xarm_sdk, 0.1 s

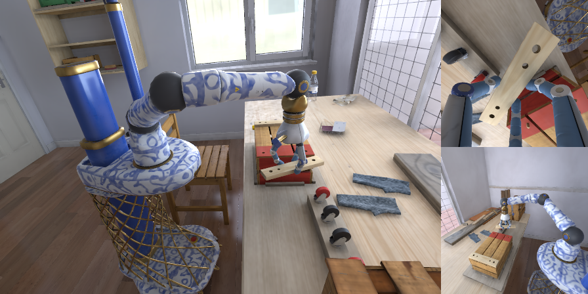R 587 1 919, 0 0 -100, -59 81 0, 44, tips 0 -34 147, 22 17 145, -22 17 145. Base. Camera 620 -635 1333, -34 81 -48, 94 33 -10
arm.set_servo_cartesian([587.0, 1.0, 919.2, -179.9, -0.4, -144.2])
arm.set_gripper_position(264)
arm.move_thumb(0.0, -34.5, 146.7)
arm.move_index(22.0, 16.7, 145.0)
arm.move_middle(-22.4, 16.7, 144.9)
base.move(0.0, 0.0, 0.0)

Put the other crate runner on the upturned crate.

arm.set_servo_cartesian([588.4, 12.3, 932.9, -179.9, -0.4, -153.7])
arm.set_gripper_position(176)
arm.move_thumb(0.0, -23.3, 143.7)
arm.move_index(19.1, 9.9, 143.0)
arm.move_middle(-19.5, 9.9, 143.0)
base.move(0.1, -0.1, 0.0)
